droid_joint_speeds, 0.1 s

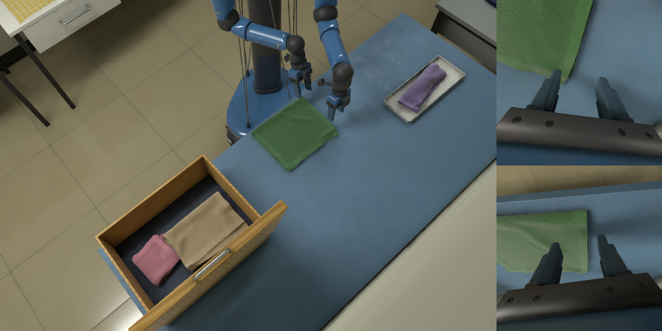R joints -51 0 98 -13 -79 15, 391 87 892, 38 11 -92, -57 81 -14, 54. L joints -1 9 90 3 -90 37, 528 197 891, 16 -5 -99, -57 81 -14, 54. Torso joints 786. Base. Camera 1447 -212 2425, -44 0 -90, 15 99 -7

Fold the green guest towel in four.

[-0.01, 0.01, 0.00, -0.01, 0.00, 0.01, 0.43, 0.01, -0.01, 0.01, 0.01, 0.00, -0.01, 0.43, 0.000, 0.010, 0.117, -0.24]
